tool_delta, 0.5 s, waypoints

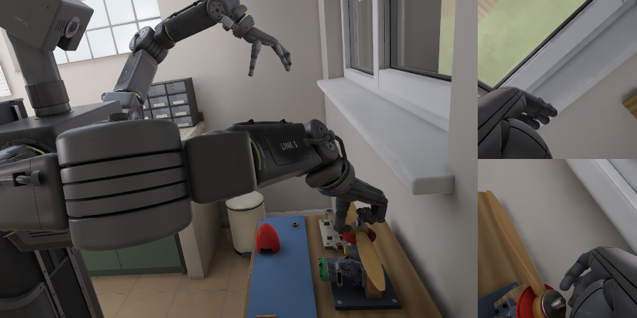R 167 328 504, 0 100 -1, 95 0 32, 22, tips 13 15 91, 13 63 92, 6 36 61, -9 35 52, -18 33 47. L 73 61 902, 0 100 0, -100 0 5, 81, tips 13 10 103, 18 -89 104, 3 -90 105, -11 -90 102, -24 -88 86. Base. Camera 448, -5 31 95, 99 15 0

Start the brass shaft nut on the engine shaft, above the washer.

R494500462500500500501t500500500i500500500m500500501r500500503l500500503 L500500500500500500500 B500500500
